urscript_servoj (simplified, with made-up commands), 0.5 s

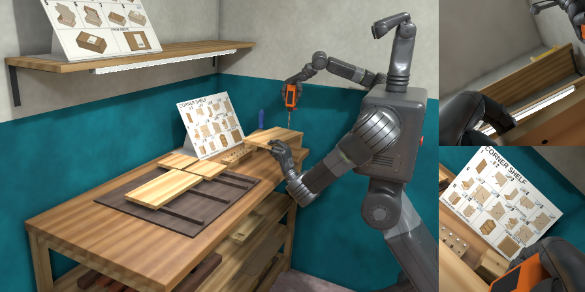R joints 94 81 -75 104 79 -72 24, 469 -432 307, 4 0 -100, 100 -1 4, 36, tips 12 19 123, 21 70 125, 4 71 125, -12 69 121, -28 67 109. L joints 39 -11 -94 52 -103 -91 126, 453 -168 148, 95 -22 21, 20 -4 -98, 11, tips 15 -34 123, 22 -61 124, 8 -60 125, -10 -43 56, -22 -42 51. Torso joints 314. Base. Camera -77 1287 689, 45 -83 -34, -88 -48 3
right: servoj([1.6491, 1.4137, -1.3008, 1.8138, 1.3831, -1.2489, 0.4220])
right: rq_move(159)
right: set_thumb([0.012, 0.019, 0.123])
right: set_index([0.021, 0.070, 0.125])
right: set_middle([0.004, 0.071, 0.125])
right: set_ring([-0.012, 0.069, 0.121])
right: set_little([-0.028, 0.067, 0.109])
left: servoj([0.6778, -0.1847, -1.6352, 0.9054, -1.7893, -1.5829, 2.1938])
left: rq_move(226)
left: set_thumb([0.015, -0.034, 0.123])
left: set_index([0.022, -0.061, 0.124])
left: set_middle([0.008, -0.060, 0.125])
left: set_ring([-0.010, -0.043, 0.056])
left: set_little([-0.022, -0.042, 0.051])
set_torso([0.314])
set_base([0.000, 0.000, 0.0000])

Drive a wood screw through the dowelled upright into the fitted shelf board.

right: servoj([1.6193, 1.4230, -1.3256, 1.8209, 1.3657, -1.2219, 0.4381])
right: rq_move(198)
right: set_thumb([0.017, 0.045, 0.117])
right: set_index([0.020, 0.055, 0.121])
right: set_middle([0.004, 0.062, 0.122])
right: set_ring([-0.011, 0.064, 0.121])
left: servoj([0.6788, -0.1874, -1.6344, 0.9023, -1.7890, -1.5825, 2.1948])
left: rq_move(254)
left: set_thumb([0.016, -0.058, 0.113])
left: set_index([0.022, -0.057, 0.123])
left: set_middle([0.005, -0.042, 0.116])
left: set_little([-0.021, -0.042, 0.051])
